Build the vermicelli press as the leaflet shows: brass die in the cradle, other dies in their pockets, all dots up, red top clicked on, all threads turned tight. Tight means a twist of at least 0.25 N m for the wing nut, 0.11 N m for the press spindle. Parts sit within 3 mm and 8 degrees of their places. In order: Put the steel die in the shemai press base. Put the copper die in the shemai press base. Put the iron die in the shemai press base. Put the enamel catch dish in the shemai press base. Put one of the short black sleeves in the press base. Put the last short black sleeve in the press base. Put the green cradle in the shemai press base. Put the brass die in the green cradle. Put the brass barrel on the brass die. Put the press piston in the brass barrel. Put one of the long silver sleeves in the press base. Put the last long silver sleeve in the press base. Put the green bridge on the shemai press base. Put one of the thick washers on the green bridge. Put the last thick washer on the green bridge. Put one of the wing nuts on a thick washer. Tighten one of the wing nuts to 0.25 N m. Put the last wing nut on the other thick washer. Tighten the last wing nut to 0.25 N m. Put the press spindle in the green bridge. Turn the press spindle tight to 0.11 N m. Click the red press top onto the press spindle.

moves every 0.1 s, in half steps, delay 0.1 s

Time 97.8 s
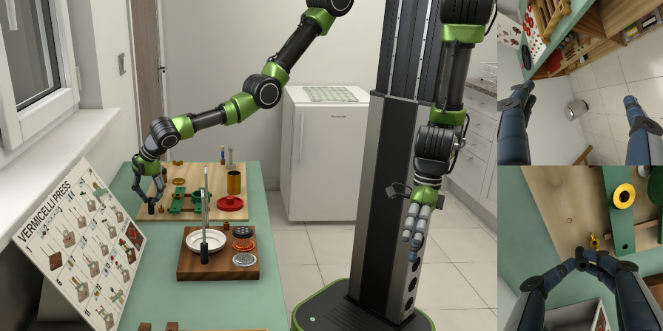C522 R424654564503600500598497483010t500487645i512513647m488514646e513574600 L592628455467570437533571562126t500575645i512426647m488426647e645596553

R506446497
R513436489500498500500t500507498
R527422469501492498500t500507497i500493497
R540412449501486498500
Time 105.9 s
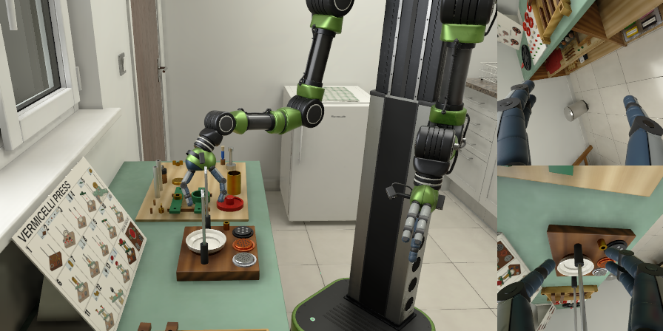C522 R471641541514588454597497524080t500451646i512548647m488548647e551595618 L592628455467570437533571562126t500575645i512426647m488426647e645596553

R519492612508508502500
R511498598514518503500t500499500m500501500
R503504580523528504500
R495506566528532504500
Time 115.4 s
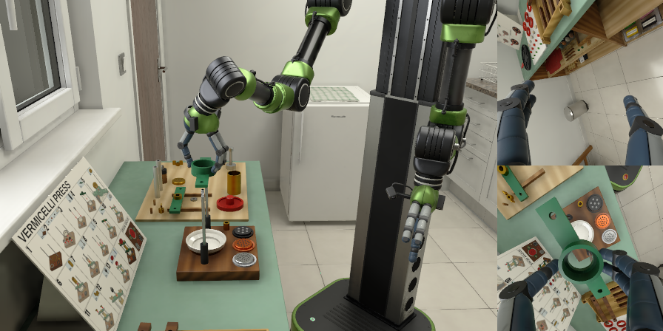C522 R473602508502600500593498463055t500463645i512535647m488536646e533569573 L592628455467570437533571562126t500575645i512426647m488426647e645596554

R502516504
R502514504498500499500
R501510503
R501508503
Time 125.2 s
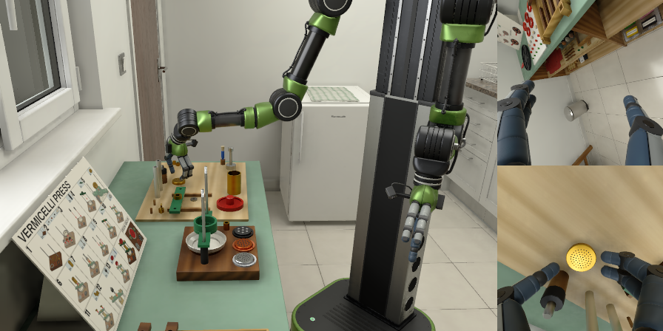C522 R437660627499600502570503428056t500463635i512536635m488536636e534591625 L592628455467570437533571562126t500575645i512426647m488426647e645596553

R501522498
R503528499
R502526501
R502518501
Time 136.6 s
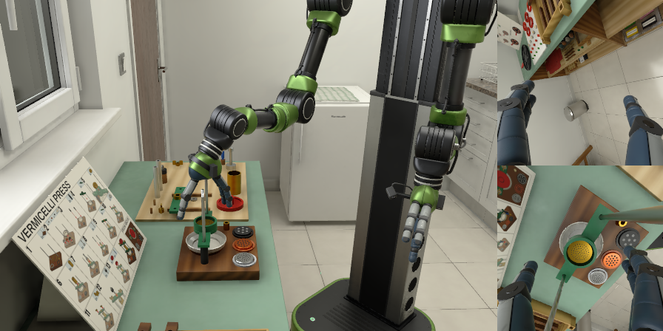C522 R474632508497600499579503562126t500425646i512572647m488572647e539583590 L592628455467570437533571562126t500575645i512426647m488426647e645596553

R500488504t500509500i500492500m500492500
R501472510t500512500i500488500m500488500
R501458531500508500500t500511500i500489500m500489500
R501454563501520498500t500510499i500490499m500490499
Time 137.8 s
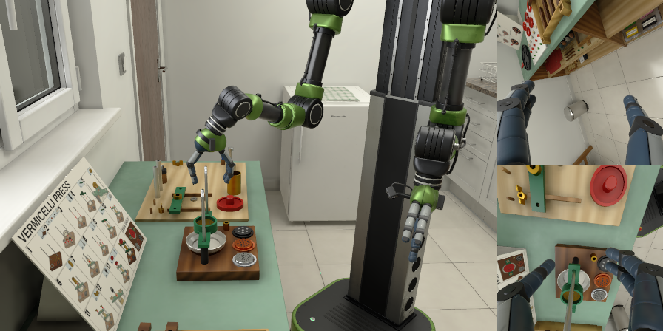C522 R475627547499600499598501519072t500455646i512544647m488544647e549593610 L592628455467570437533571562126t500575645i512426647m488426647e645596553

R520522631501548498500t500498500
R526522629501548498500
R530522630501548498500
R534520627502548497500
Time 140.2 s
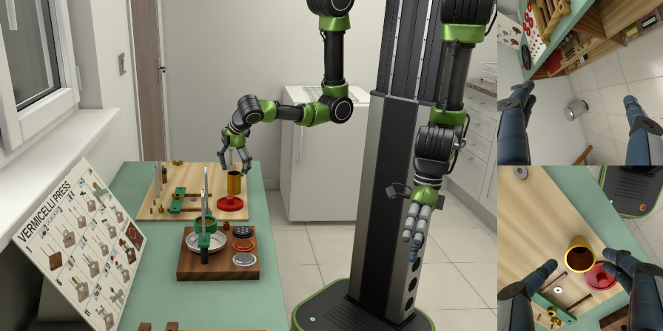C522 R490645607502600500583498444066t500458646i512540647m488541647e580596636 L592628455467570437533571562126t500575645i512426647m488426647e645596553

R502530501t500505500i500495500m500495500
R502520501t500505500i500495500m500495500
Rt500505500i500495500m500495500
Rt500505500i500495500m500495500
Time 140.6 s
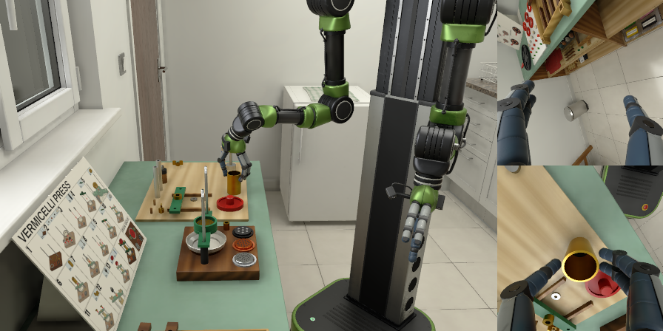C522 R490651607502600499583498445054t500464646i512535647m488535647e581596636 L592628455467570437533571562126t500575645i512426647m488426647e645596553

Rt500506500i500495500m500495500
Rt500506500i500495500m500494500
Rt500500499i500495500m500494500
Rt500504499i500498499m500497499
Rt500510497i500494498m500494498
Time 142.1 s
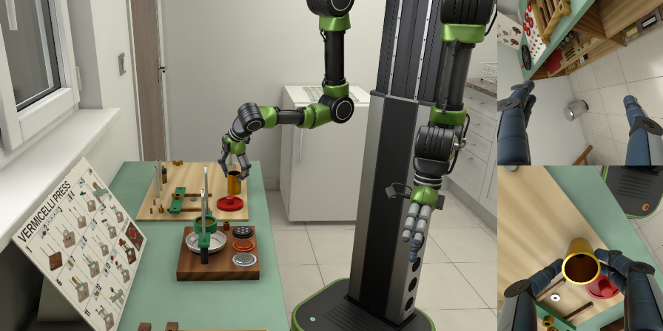C522 R490651607501600499583498445043t500470645i512529646m488530647e581595636 L592628455467570437533571562126t500575645i512426647m488426647e645596553

R505466482500496500500
R513454461500490500500
R522446429500480500500
R530446402498472499500
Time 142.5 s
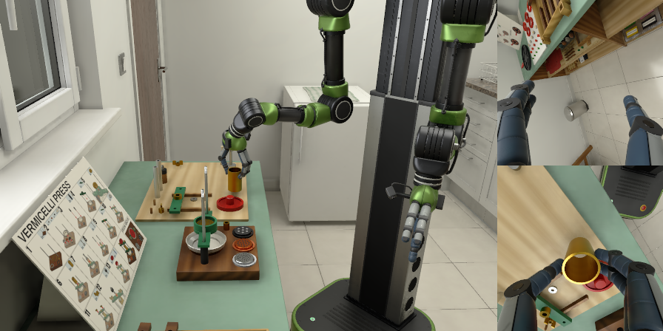C522 R491646603501600499585499448043t500470645i512529646m488530647e580596636 L592628455467570437533571562126t500575645i512426647m488426647e645596553

R534450384498468499500
R535454373498466499500
R533456369498464499500
R529458367498464499500
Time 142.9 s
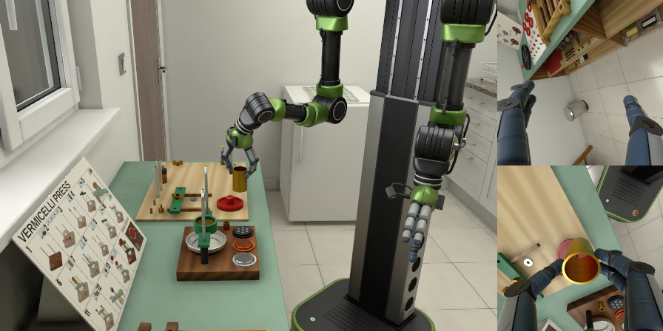C522 R496638583501600500593499464043t500470645i512529646m488530647e575596636 L592628455467570437533571562126t500575645i512426647m488426647e645596553

R525458367498464499500
R517458365498464499500
R510458365498462499500
R503458364498462499500
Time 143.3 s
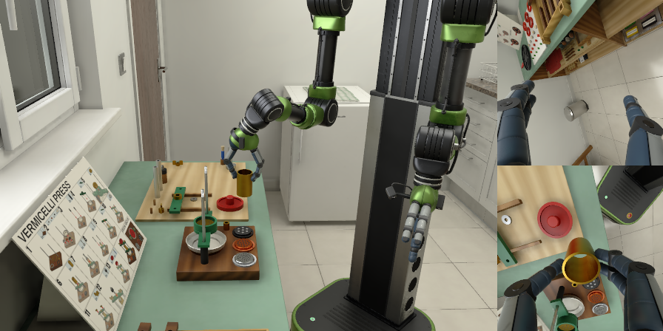C522 R499631560502600500599498485043t500470645i512529646m488530647e566597627 L592628455467570437533571562126t500575645i512426647m488426647e645596553

R498458366498464499500
R491458366498464499500
R478462368498464499500
R463466371498464499500
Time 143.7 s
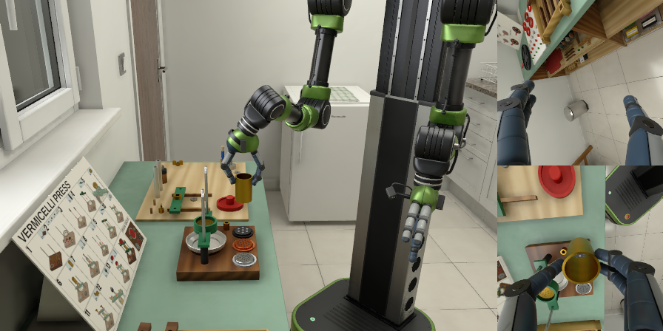C522 R498625537502600500600498507043t500470645i512529646m488530647e557594611 L592628455467570437533571562126t500575645i512426647m488426647e645596553

R441472381498470499500
R421480396497478501500
R403490415497488501500
R399500434
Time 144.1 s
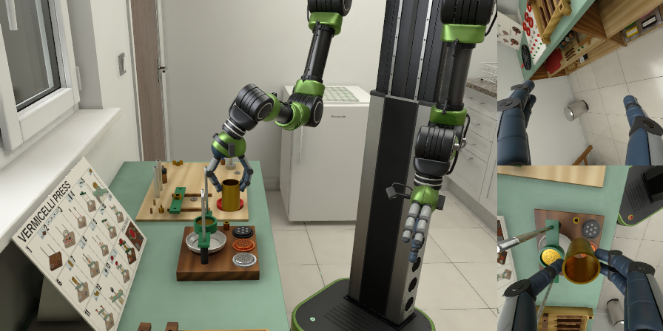C522 R488621516503600501597497523043t500470645i512529646m488530647e547588594 L592628455467570437533571562126t500575645i512426647m488426647e645596553

R415508454
R440512473
R466508487
hold
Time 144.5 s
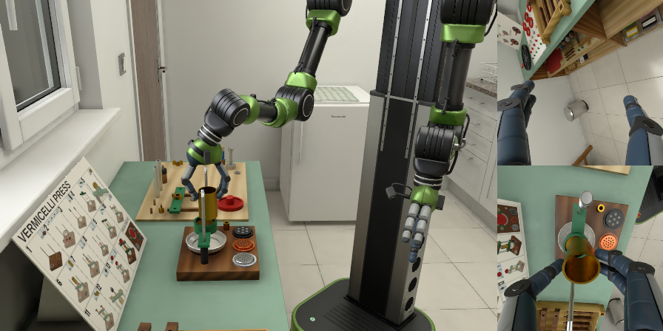C522 R474623508503600501597497525043t500470645i512529646m488530647e538580584 L592628455467570437533571562126t500575645i512426647m488426647e645596553

Rm500489497
hold
hold
R501498503
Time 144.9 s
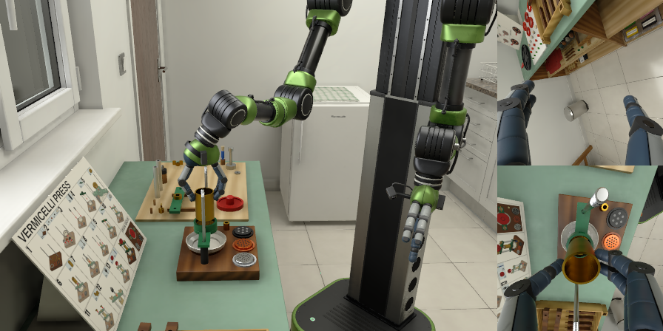C522 R473623508503600500597498524043t500470645i512529646m488530647e537579583 L593628455467570437533571562126t500575645i512426647m488426647e645596554

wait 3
R501504503
R501512503503500499500
R501518503
R501516503
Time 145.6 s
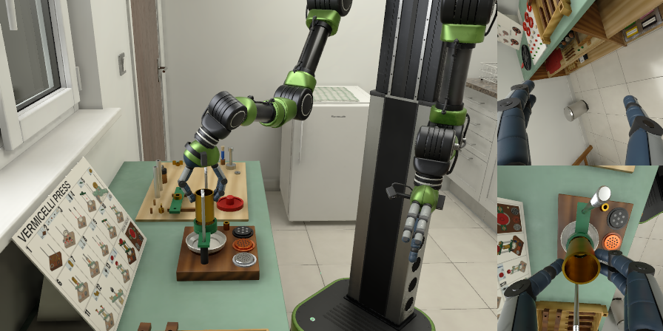C522 R473624508503600500597497524043t500470645i512529646m488530646e537579583 L592628455467570437533571562126t500575645i512426647m488426647e645596553

R501516503
R501512503
hold
hold
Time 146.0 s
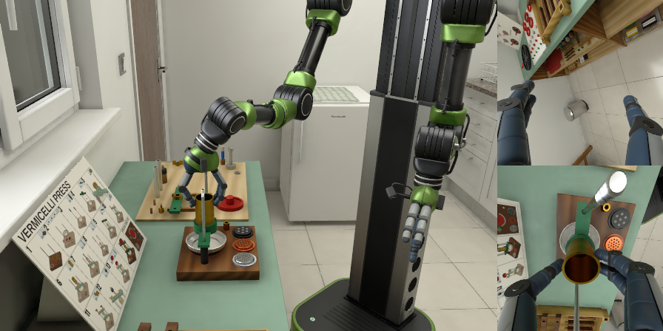C522 R473628508503600501597497524043t500470645i512529646m488530646e537579583 L592628455467570437533571562126t500575645i512426647m488426647e645596553

hold
hold
R502498501
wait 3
R501498503t500506499i500495499m500494499
R501494503t500501500i500499500m500499500
R501480503t500499500i500502500m500502500
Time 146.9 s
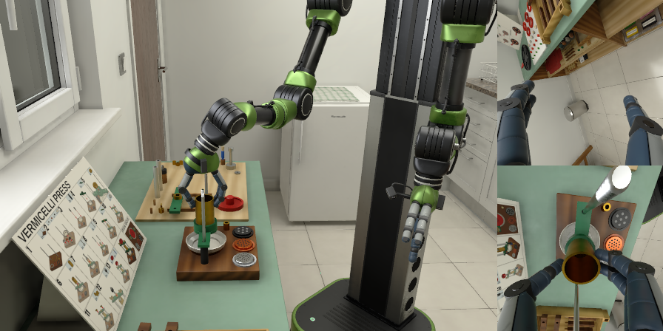C522 R473628508503600501597497524043t500469645i512529646m488530647e537579583 L592628455467570437533571562126t500575645i512426647m488426647e645596553

R502460504t500498500i500503500m500503500
R503432511t500497500i500504500m500504500
R505416524t500493500i500506500m500506500
R510426559
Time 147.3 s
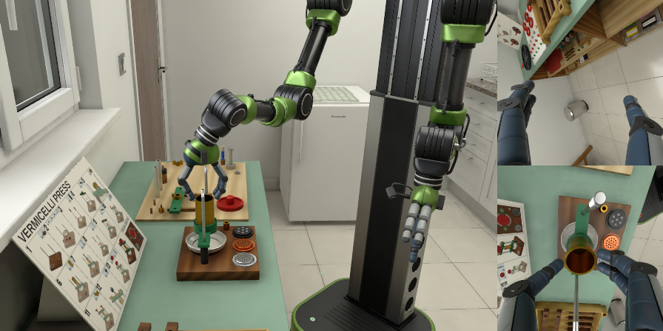C522 R473621509503600501597497524050t500466645i512533646m488533647e537579583 L592628455467570437533571562126t500575645i512426647m488426647e645596553

R515448596500502500500i500504500
R510476625500516500500
R501496641500532500500
R492510645501544498500
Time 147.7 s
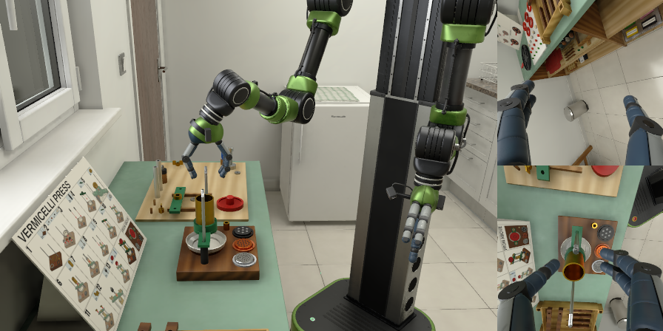C522 R475612524502600500598498520059t500461645i512537646m488537647e540584591 L593628455466570437533571562126t500575645i512426647m488426647e645596553

R487518644501548498500
R485520643501550498500
R490522644502550501500
R497522643502550501500
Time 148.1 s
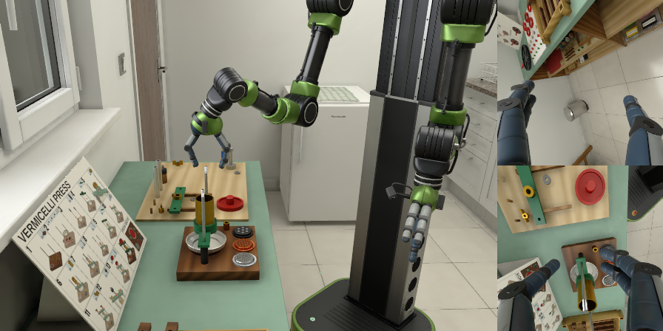C522 R473615548503600499600497492059t500461645i512538646m488537647e544590604 L592628455467570437533571562126t500575645i512426647m488426647e645596553

R502522643502550501500
R506522644503550499500
R510522641503548499500
R514522641501548498500
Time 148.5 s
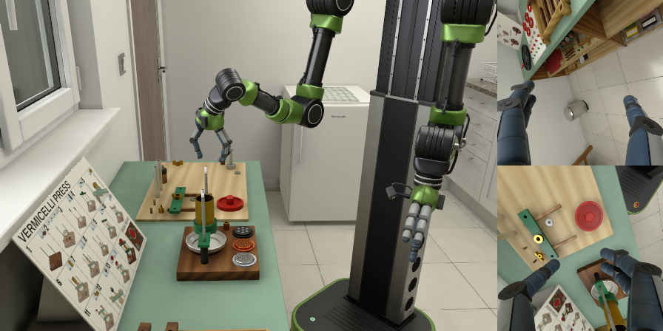C522 R473619572502600499593497464059t500461645i512538646m488537647e550594615 L592628455466570437533571562126t500575645i512426647m488426647e645596553

R517522641500548500500
R519520642502550501500
R519520642502550501500
R520520640503550499500
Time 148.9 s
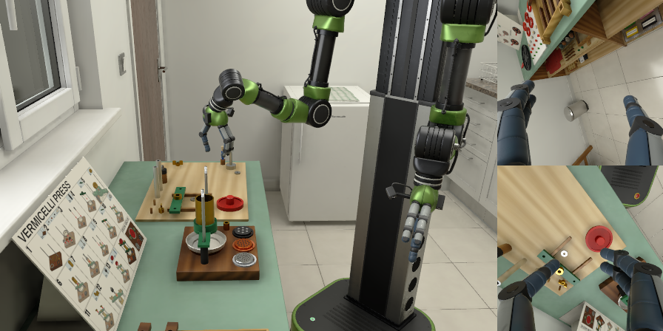C522 R476623596502600498579497439060t500461645i512538646m488538647e559596624 L592628455467570437533571562126t500575645i512426647m488426647e645596553

R520522640503548499500
R520522640502548501500
R519522642502548501500
R519522642502550501500
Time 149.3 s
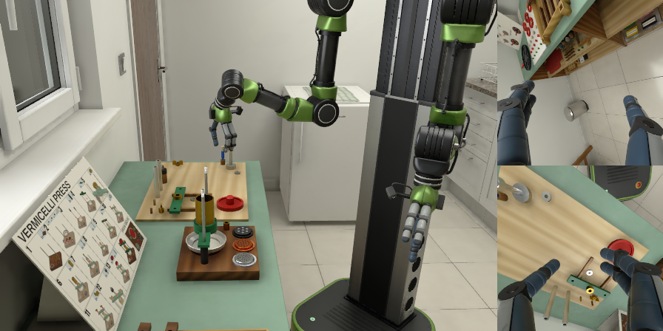C522 R479626620502600497558497419060t500461645i512538646m488538647e567597629 L592628455467570437533571562126t500575645i512426647m488426647e645596553

R520522640503550499500
R520524640503548499500
R519526637503548499500
R517530632502546501500
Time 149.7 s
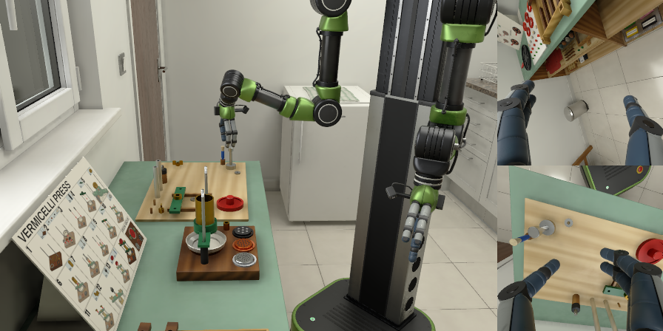C522 R482630644501600497533497406060t500461645i512538646m488538647e571597629 L592628455467570437533571562126t500575645i512426647m488426647e645596553

R516534622502544501500
R513536595502532501500
R508534562503520499500
R505524532
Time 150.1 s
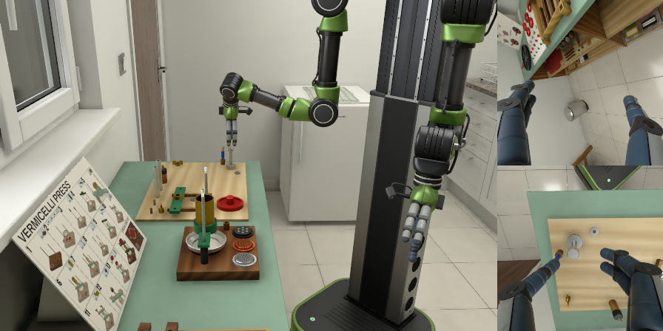C522 R485636662500600497510497401060t500461645i512538646m488538647e569597629 L592628455467570437533571562126t500575645i512426647m488426647e645596553

hold
hold
hold
hold
hold
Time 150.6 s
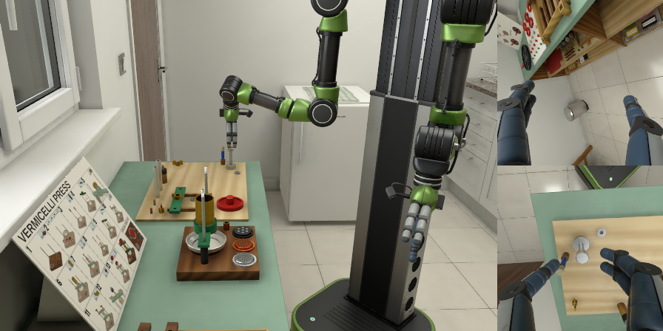C522 R485639665501600498507498400060t500461645i512538646m488538647e569597629 L592628455467570437533571562126t500575645i512426647m488426647e645596553

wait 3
R500510500t500505500i500495500m500495500
R498524499499500502500
R499532497t500505500i500495500m500495500
R501532498t500505500i500495500m500495500
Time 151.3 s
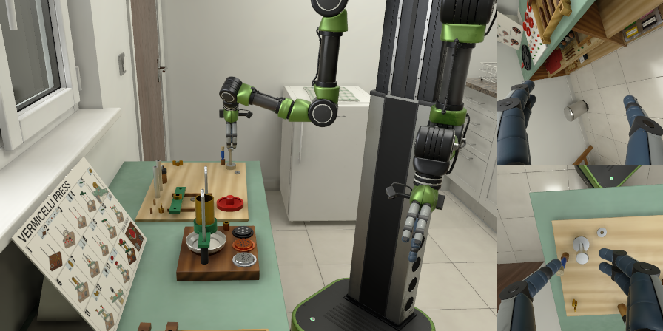C522 R485640665500600498507498400053t500464645i512535647m488535647e569597629 L592628455467570437533571562126t500575645i512426647m488426647e645596553

R501522498t500505500i500495500m500495500
Rt500505500i500495500m500495500
Rt500505500i500495500m500495500
Rt500505500i500495500m500495500
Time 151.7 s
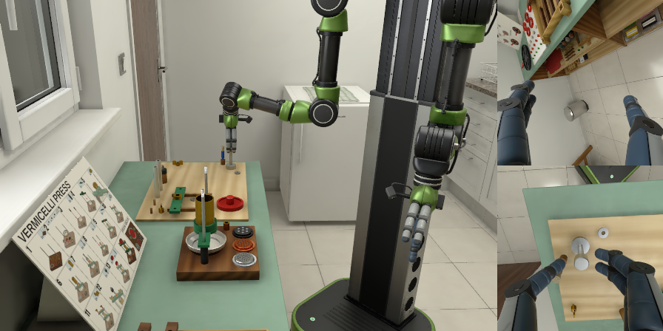C522 R485645664500600498507498400042t500470645i512529647m488529647e570597629 L592628455467570437533571562126t500575645i512426647m488426647e645596553

Rt500505500i500495500m500495500
Rt500504500i500495500m500495500
Rt500504500i500495500m500495500
Rt500504500i500495500m500495500
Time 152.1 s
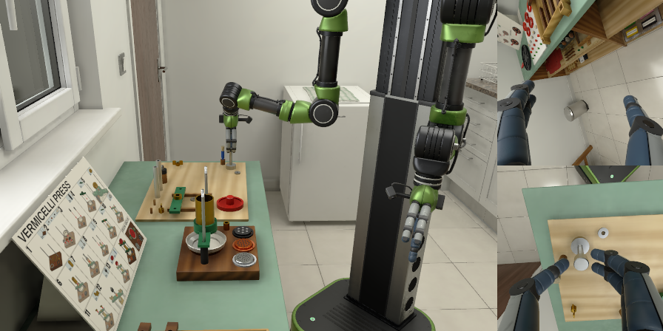C522 R485645664500600498507498400031t500476645i512523647m488523647e570597629 L592628455467570437533571562126t500575645i512426647m488426647e645596553

Rt500504500i500495500m500495500
Rt500504500i500495500m500495500
Rt500504500i500495500m500495500
Rt500504500i500495500m500495500
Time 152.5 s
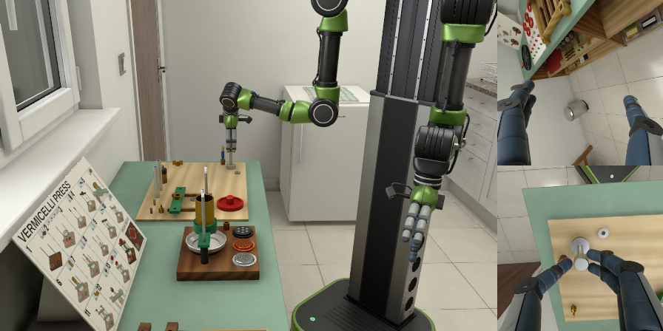C522 R485645664500600498507498400020t500480645i512518647m488518647e570597629 L592628455467570437533571562126t500575645i512426647m488426647e645596553

Rt500504500i500495500m500494500
Rt500501499i500499499m500498499
Rt500504498i500497498m500497498
Rt500507497i500495498m500495497
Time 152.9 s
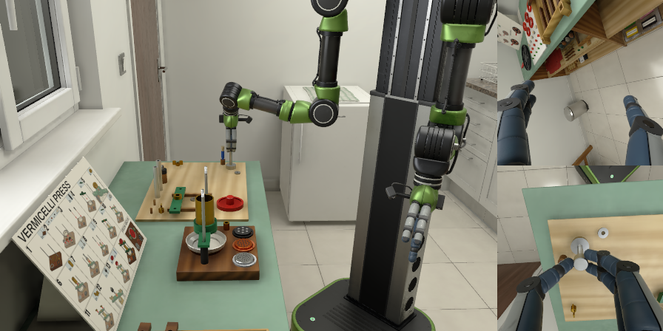C522 R485645664500600498507498400015t500482645i512514647m488514647e570597629 L592628455467570437533571562126t500575645i512426647m488426647e645596553

Rt500508497i500494498m500494497
Rm500494498
hold
hold
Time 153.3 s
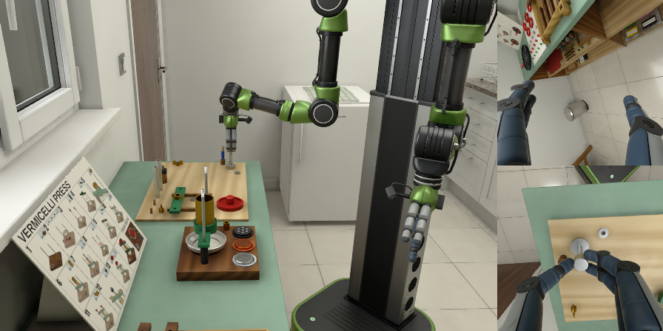C522 R485645664500600498507498400013t500484645i512514646m488514646e570597629 L592628455467570437533571562126t500575645i512426647m488426647e645596553

hold
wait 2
R502490501
R503482499
R504470484500496500500
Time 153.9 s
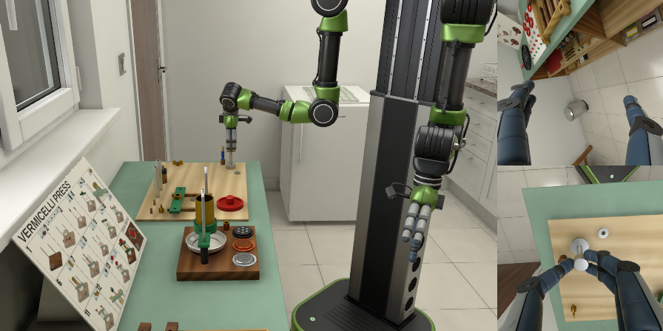C522 R485645664500600498507498400013t500484645i512514646m488514646e570597629 L592628455467570437533571562126t500575645i512426647m488426647e645596553

R507460463500490500500
R513452429500480500500
R516450403498470499500
R519452385498464499500
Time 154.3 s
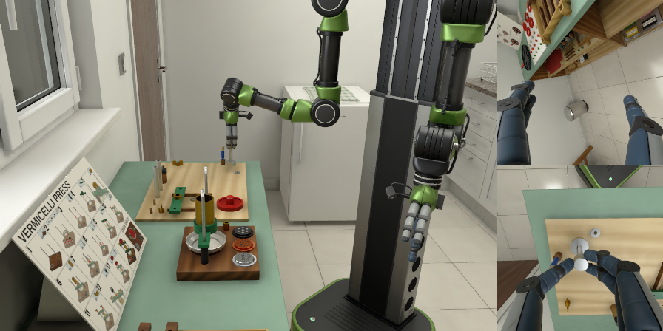C522 R485639659500600498513498401013t500484645i512514646m488514646e572597629 L592628455467570437533571562126t500575645i512426647m488426647e645596553

R521456374498462499500
R521458369498460499500
R521462369498460499500
R521462369498460499500
